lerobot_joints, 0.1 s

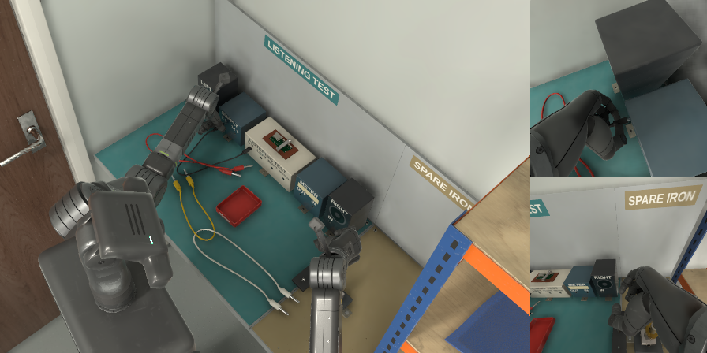R joints 41 19 -48 103 27 -65 76, 513 37 1000, 6 64 -77, 100 -9 0, 10, tips 18 29 107, 18 65 108, 6 43 74, -10 40 66, -22 39 60. L joints 32 26 23 58 0 -79 82, 508 572 834, 41 -31 -86, 22 -88 42, 0, tips 17 -35 106, 19 -56 108, 7 -45 63, -10 -43 56, -22 -42 51. Torso joints 377. Base. Camera -63 -465 2311, 34 46 -82, 85 -53 5
{"right_j1.pos": 41.2, "right_j2.pos": 19.1, "right_j3.pos": -48.1, "right_j4.pos": 102.9, "right_j5.pos": 27.5, "right_j6.pos": -65.1, "right_j7.pos": 75.6, "right_grip.pos": 11, "right_thumb_x.pos": 17.7, "right_thumb_y.pos": 28.8, "right_thumb_z.pos": 106.7, "right_index_x.pos": 17.9, "right_index_y.pos": 64.5, "right_index_z.pos": 108.0, "right_middle_x.pos": 6.3, "right_middle_y.pos": 43.3, "right_middle_z.pos": 74.2, "right_ring_x.pos": -10.0, "right_ring_y.pos": 40.4, "right_ring_z.pos": 65.9, "right_little_x.pos": -21.7, "right_little_y.pos": 39.1, "right_little_z.pos": 59.7, "left_j1.pos": 32.4, "left_j2.pos": 25.6, "left_j3.pos": 22.9, "left_j4.pos": 57.9, "left_j5.pos": -0.4, "left_j6.pos": -79.1, "left_j7.pos": 81.9, "left_grip.pos": 0, "left_thumb_x.pos": 17.4, "left_thumb_y.pos": -35.2, "left_thumb_z.pos": 105.7, "left_index_x.pos": 19.0, "left_index_y.pos": -55.7, "left_index_z.pos": 107.6, "left_middle_x.pos": 6.7, "left_middle_y.pos": -45.1, "left_middle_z.pos": 62.6, "left_ring_x.pos": -9.9, "left_ring_y.pos": -43.1, "left_ring_z.pos": 56.0, "left_little_x.pos": -21.8, "left_little_y.pos": -41.8, "left_little_z.pos": 50.7, "t1.pos": 377.3, "forward.pos": 0.0, "left.pos": 0.0, "turn_left.pos": 0.0}

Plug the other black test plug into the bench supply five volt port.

{"right_j1.pos": 41.2, "right_j2.pos": 19.0, "right_j3.pos": -48.1, "right_j4.pos": 102.7, "right_j5.pos": 27.5, "right_j6.pos": -65.0, "right_j7.pos": 75.6, "right_grip.pos": 11, "right_thumb_x.pos": 17.7, "right_thumb_y.pos": 28.3, "right_thumb_z.pos": 106.2, "right_index_x.pos": 17.9, "right_index_y.pos": 64.6, "right_index_z.pos": 108.0, "right_middle_x.pos": 6.1, "right_middle_y.pos": 43.4, "right_middle_z.pos": 74.9, "right_ring_x.pos": -10.1, "right_ring_y.pos": 40.8, "right_ring_z.pos": 65.9, "right_little_x.pos": -21.1, "right_little_y.pos": 39.1, "right_little_z.pos": 60.3, "left_j1.pos": 36.0, "left_j2.pos": 25.8, "left_j3.pos": 21.6, "left_j4.pos": 53.2, "left_j5.pos": -1.4, "left_j6.pos": -77.3, "left_j7.pos": 82.4, "left_grip.pos": 0, "left_thumb_x.pos": 21.5, "left_thumb_y.pos": -56.0, "left_thumb_z.pos": 92.7, "left_index_x.pos": 22.6, "left_index_y.pos": -36.6, "left_index_z.pos": 93.5, "left_middle_x.pos": 6.7, "left_middle_y.pos": -45.1, "left_middle_z.pos": 62.7, "left_ring_x.pos": -10.0, "left_ring_y.pos": -43.2, "left_ring_z.pos": 56.1, "left_little_x.pos": -22.1, "left_little_y.pos": -41.7, "left_little_z.pos": 50.8, "t1.pos": 377.3, "forward.pos": -0.1, "left.pos": 0.1, "turn_left.pos": 0.0}
